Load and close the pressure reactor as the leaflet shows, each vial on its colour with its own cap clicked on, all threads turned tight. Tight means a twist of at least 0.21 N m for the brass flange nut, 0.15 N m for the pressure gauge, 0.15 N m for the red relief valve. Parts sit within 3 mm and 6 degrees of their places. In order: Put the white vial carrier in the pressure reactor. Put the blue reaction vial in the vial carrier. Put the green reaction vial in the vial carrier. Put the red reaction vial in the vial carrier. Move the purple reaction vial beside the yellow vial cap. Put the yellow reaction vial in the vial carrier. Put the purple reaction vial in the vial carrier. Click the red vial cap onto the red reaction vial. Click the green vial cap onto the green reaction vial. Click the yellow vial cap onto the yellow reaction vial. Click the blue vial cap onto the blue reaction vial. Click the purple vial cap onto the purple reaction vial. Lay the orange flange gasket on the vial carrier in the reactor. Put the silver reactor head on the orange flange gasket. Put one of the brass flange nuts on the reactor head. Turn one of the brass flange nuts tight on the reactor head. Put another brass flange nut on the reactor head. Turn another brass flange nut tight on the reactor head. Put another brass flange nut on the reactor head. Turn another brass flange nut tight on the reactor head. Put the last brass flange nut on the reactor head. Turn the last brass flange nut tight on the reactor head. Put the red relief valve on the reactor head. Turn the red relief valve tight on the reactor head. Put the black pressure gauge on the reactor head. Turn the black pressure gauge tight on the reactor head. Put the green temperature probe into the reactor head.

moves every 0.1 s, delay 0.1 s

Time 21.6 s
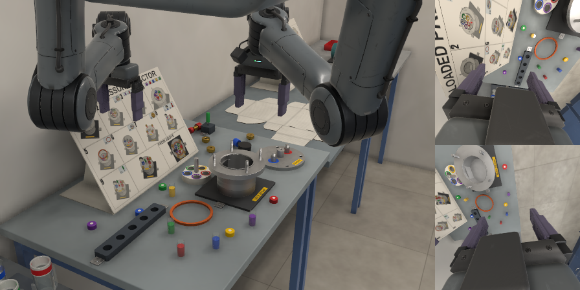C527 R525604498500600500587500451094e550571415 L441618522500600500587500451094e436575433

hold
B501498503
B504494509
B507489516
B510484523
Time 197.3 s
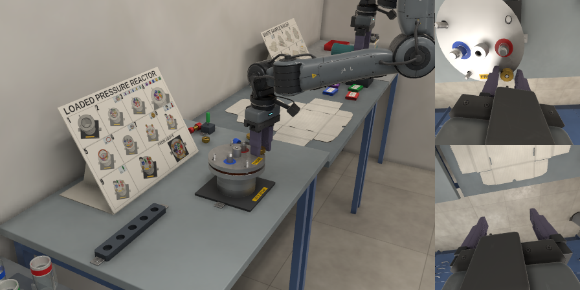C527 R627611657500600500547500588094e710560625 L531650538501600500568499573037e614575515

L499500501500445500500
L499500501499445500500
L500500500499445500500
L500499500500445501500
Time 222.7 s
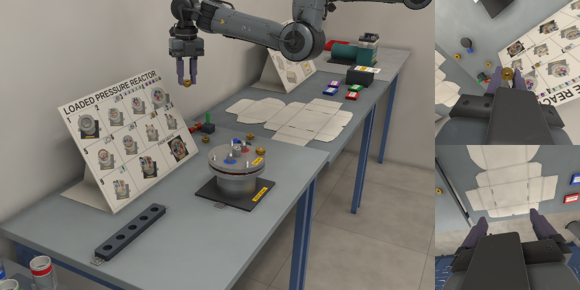C527 R584611690500600500546500589094e667560658 L479618586501600491404498471027e554575544

L520520446501459498500
L520520445500459497500
L519521445499458496500
L519521445499458496500
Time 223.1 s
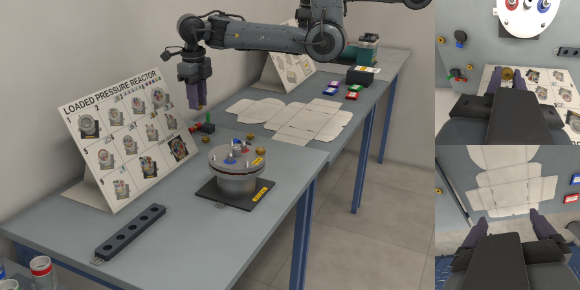C527 R584611690500600500547500589094e667560658 L488626562508600497441503419027e569574542

L520520446498460495500
L519519450497462495500
L514517460497469496500
L509515472498479496500
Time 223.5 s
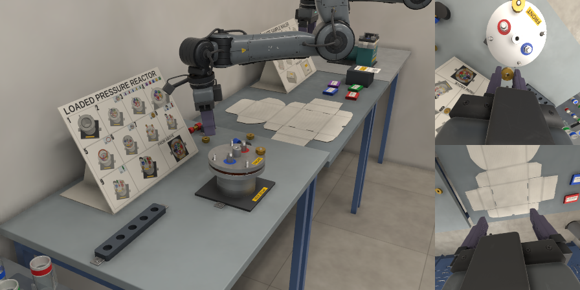C527 R584611690500600500546500589094e667560658 L498636535516599503506502400027e573574546

L505512485499488497500
L501510494
L500508500500499500500
L500504501
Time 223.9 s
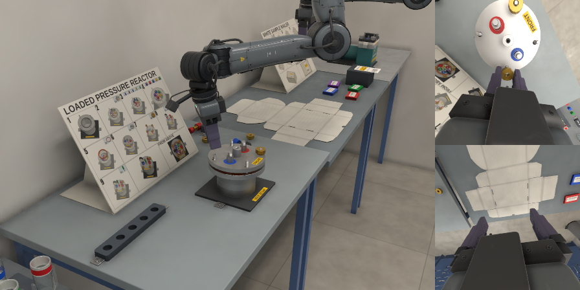C527 R584611690500600500547500589094e667560658 L500641530519598505522500402027e571575548

L500501500
hold
hold
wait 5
L500505501
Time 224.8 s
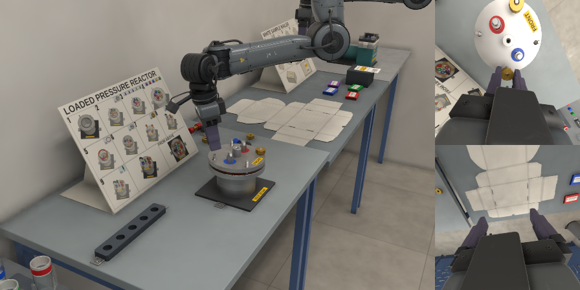C527 R584611690500600500546500589094e667560658 L500642530519598505522500402027e571575549

L500509501499500500500
L499509501
L500507500
L500505499500500501500
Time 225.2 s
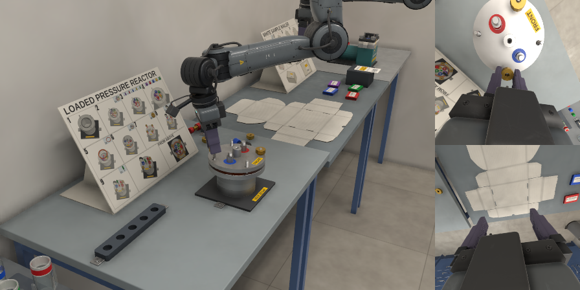C527 R584611690500600500547500589094e667560658 L500645530519598504522500402027e570575551

hold
L500505499
hold
hold
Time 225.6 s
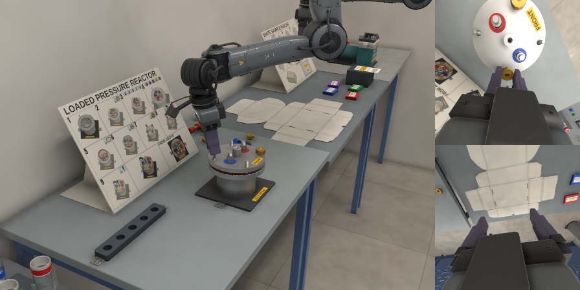C527 R584611690500600500546500589094e667560658 L499645530518598504522500403027e569575552

hold
L502500500
L501493501
L500490501
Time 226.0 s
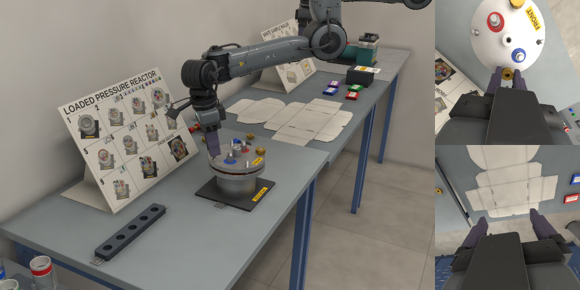C527 R584612690500600500547500589094e667560658 L500646529518598504522500402027e570576552

L500492500
L500495500
L500497500
hold
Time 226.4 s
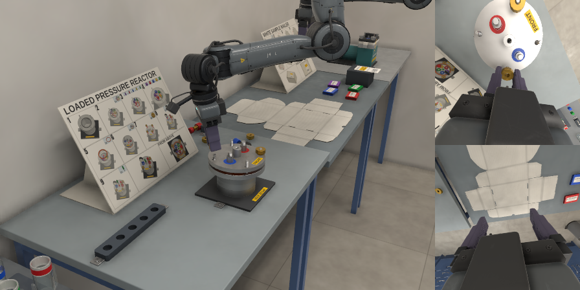C527 R584611690500600500546500589094e667560658 L500642530518598504522500402026e571575550

L500499500
hold
hold
hold
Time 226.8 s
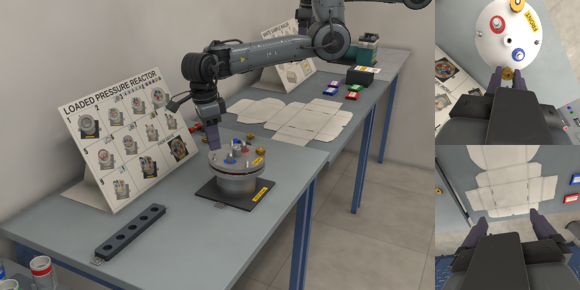C527 R584611690500600500546500589094e667560658 L500642530518598504522500402026e571575549

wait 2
L499505499500500501500
L499509499
L499509500500500501500
L499507499
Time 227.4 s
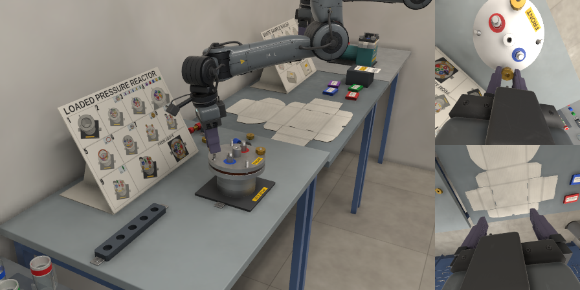C527 R584611690500600500547500589094e667560658 L499644530517598504522500402026e570575552

L500505500
hold
hold
hold
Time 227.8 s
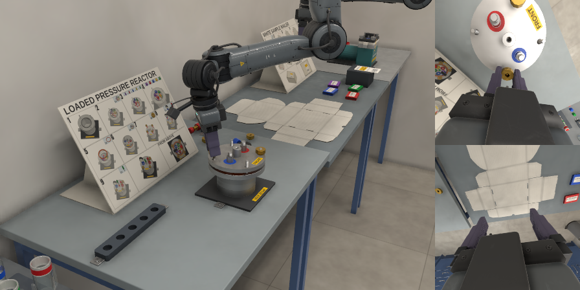C527 R584611690500600500546500589094e667560658 L499646530517599504522500403026e570576554

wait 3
L499500501
hold
hold
L499504501
L499507501
L499506501
L499504501
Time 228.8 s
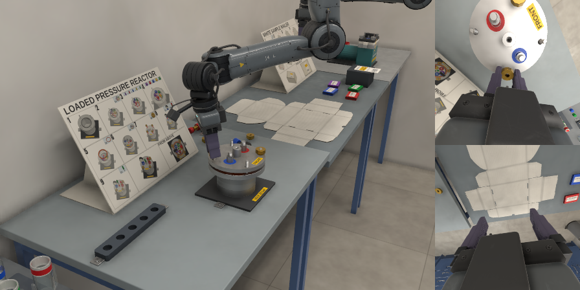C527 R584611690500600500546500589094e667560658 L499648529517598504522500403026e569576555

hold
hold
L499503501500500501511
hold
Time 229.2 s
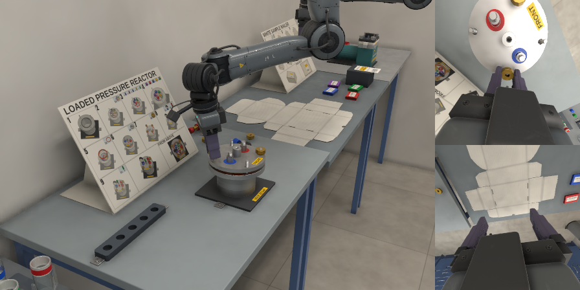C527 R584612689500600500546500589094e667560658 L499648529517598504522500403026e569576555

hold
L499503501500501500500
hold
hold
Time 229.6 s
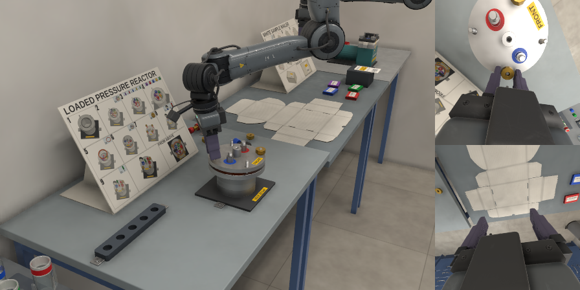C527 R584612690500600500547500589094e667560658 L499649530517599503522500402037e569576555

L500497500
L500492500
L500486500
L500479500e510498486
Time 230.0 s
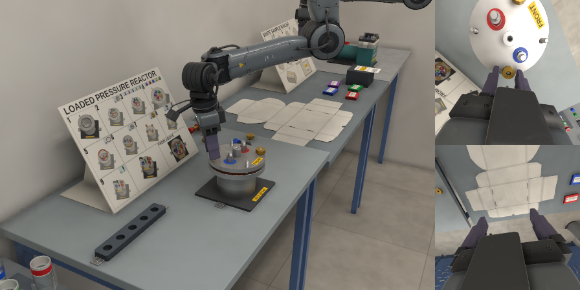C527 R584611690500600500546500589094e667560658 L499648530516599504522500402037e569576554

L500477500
L501483500
L500491500
L500497501
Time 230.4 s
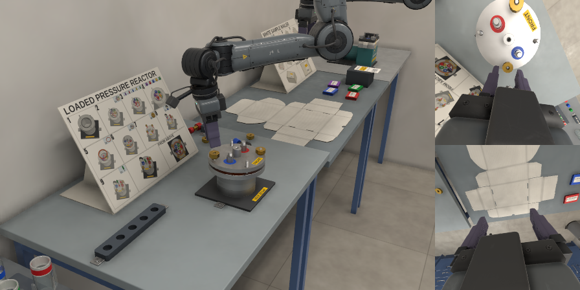C527 R584611690500600500546500589094e667560658 L499639530516599503522500402037e573575548

hold
L500500500
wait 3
L500500499
hold
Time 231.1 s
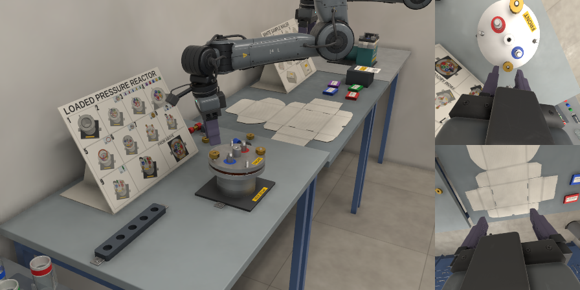C527 R584611690500600500546500589094e667560658 L499638530516599503522500402037e573575548

hold
hold
B495502500
B484506500
B470510500
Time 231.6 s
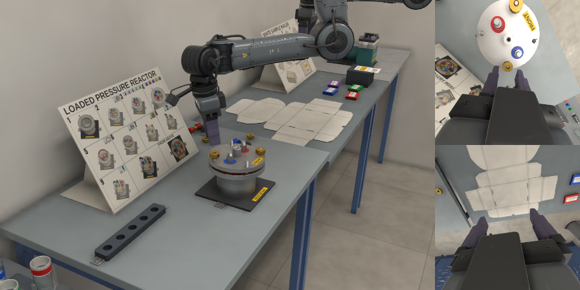C527 R584611689500600500546500589094e667560657 L499638530516599504522500402037e573575547

L503501497 B460514500
B457515500
B463513500
B476509500
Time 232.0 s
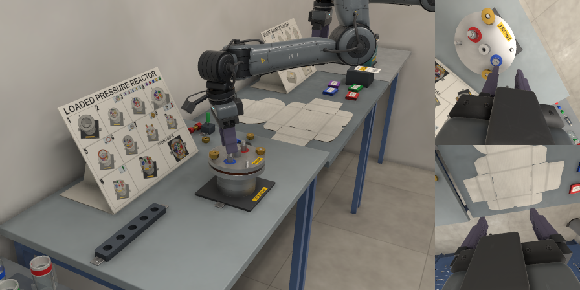C527 R596612677500600500546500589094e679560645 L511638517517599503522500402037e585575535

hold
hold
hold
hold
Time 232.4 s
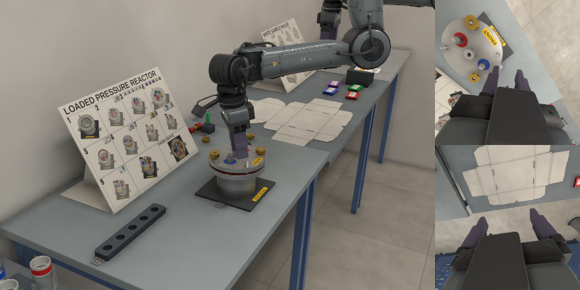C527 R601612671500600500546500589094e683560640 L516638511516599503522500402037e589575530

hold
hold
hold
L494500506500502502503
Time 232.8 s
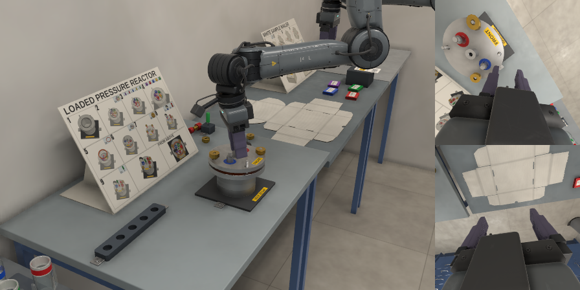C527 R600611672500600500546500589094e683560640 L515638512516599503522500402037e589575530

L487501515500505504500
L476502527500509507500
L469503535499512510500
L471504532499511509500
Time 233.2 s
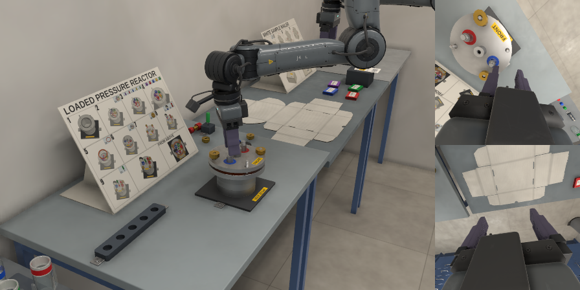C527 R600611672500600500547500589094e683560640 L511638517512599503516501401038e587575534

L479505524499507506500
L488507512499504504500
L496509505
L500507502
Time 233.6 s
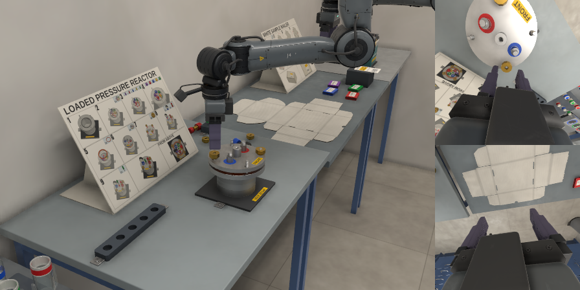C527 R600611672500600500546500589094e683560640 L500641529501600500502500400040e584576540

L500503500
L500501499
hold
hold
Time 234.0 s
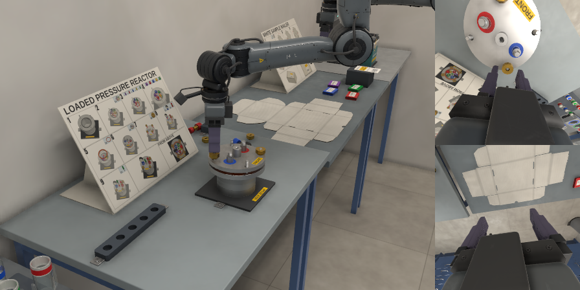C527 R600611672500600500546500589094e683560640 L499643530500600500502500400040e584576542

hold
hold
hold
L500500501
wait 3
L500507500
L500513500
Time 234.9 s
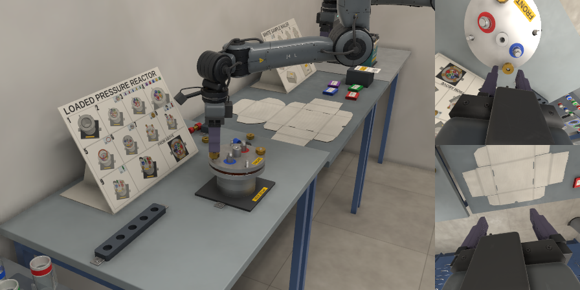C527 R600611672500600500546500589094e683560640 L499643530500600500502500400040e584576542

L500513501500501501500
L500510500
L500507499
L500503499
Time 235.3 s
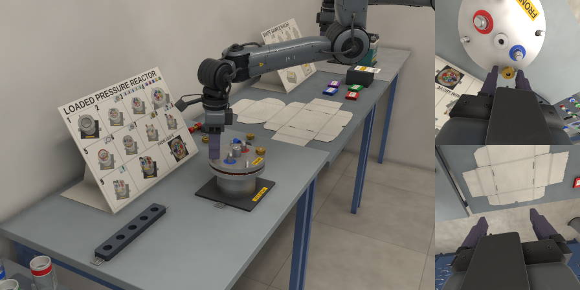C527 R600611672500600500546500589094e683560640 L500648530500600500501500400040e583575548

L500501500
hold
hold
L499500500500500500460
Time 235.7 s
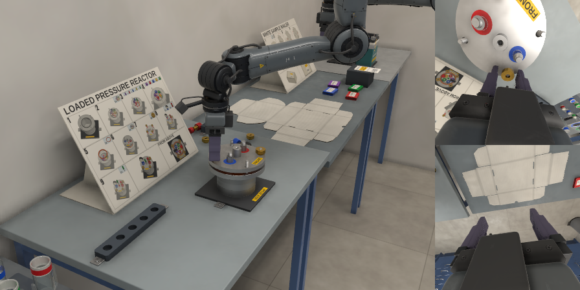C527 R601611672500600500546500589094e683560640 L500649530500600500501500400040e583575548

hold
hold
hold
hold
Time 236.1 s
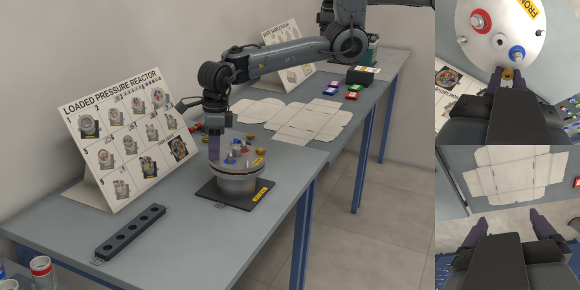C527 R600611672500600500546500589094e683560640 L499649529499600500501500400027e582575548

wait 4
L500501501500502500500
L500501501500514500500
L500501501500529500500
L500501501500542500500
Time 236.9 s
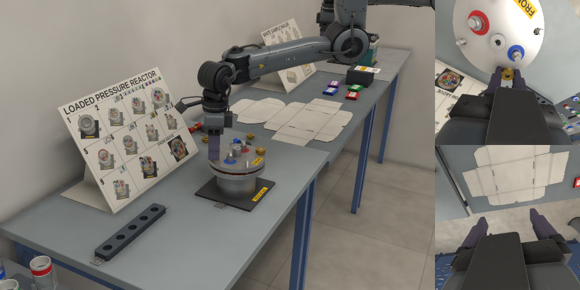C527 R600611672500600500546500589094e683560640 L499649529499600500497500400026e583575548

L500501501500552500500
L500501501500556499500
L500501501499556500500
L500501501499556500500
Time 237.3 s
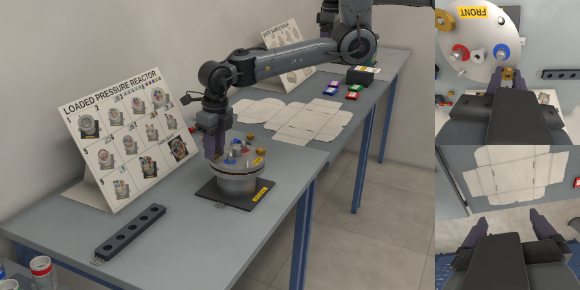C527 R601611672500600500546500589094e683560640 L499649530500600500427500431026e586575544

L500501501500556500500
L500501501500556500500
L500501501499557500500e499500485
L499501501500556500500
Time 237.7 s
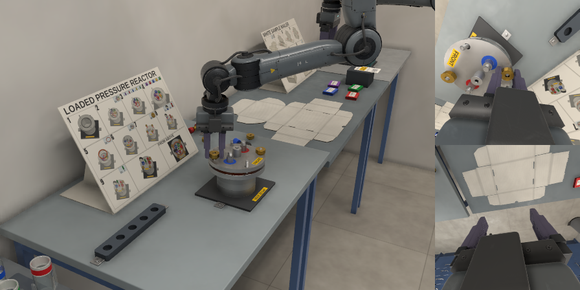C527 R600611672500600500546500589094e683560640 L500649530500600500401500510026e588575540

L499501501500556500500
L499501501499556500500
L499501501499556500500
L499501501500556500500e489499479
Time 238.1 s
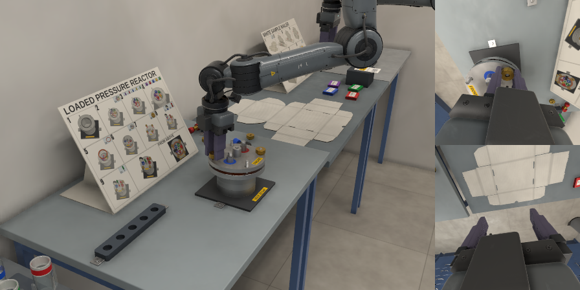C527 R601611672500600500546500589094e683560640 L500649529500600500443500582026e586575535

L499501501500556500500
L499501502499556500500
L499501502499556500500
L499501502500556500500
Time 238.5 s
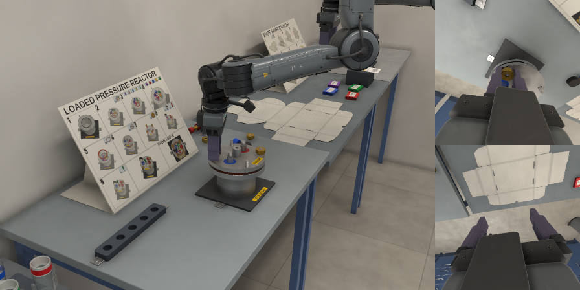C527 R601611672500600500546500589094e683560640 L500649529500600500525500597026e581575525

L499501502500556500500
L499501502500556500500
L499501502500556500500
L500501502500556500500
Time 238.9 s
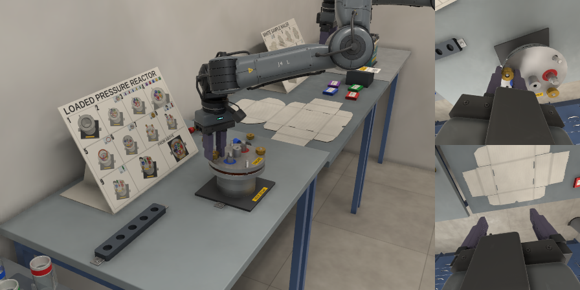C527 R600611672500600500546500589094e683560640 L500649529500600500590500544026e574571510

L500501502500556500500e482484469
L500502502500556500500
L500502502500555500500
L500502502500555500500e480482479
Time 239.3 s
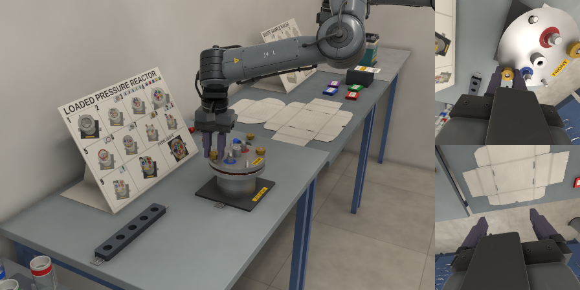C527 R600612672500600500547500589094e683560640 L499649529500600500592500460026e565563495

L501502502500555500500
L501502502500556500500
L501502502500556500500e480483487
L501502502500555500500
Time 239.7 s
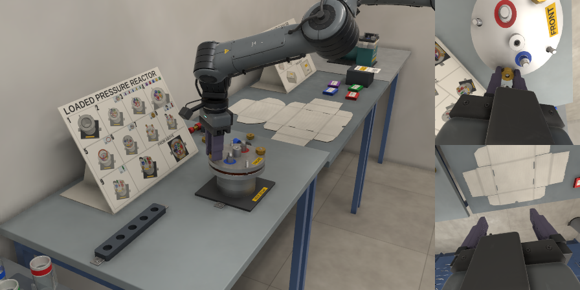C527 R600612672500600500546500589094e683560640 L499649529499600500540500409026e556555486

L501502502499555500500
L501502501499555500500e483486494
L501502501500556499500
L501502501500556499500
